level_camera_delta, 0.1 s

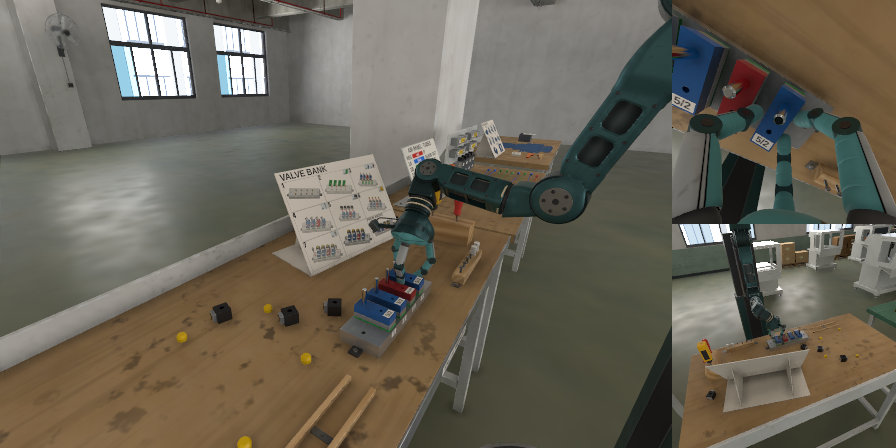R 178 427 724, -4 100 -2, 56 4 83, 36, tips 0 -37 152, 19 11 150, -18 10 152. Base. Camera 493, 0 38 93, 100 -1 0

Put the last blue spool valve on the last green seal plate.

R499485500500500500499t500500500i499500500m500500500 B500500500
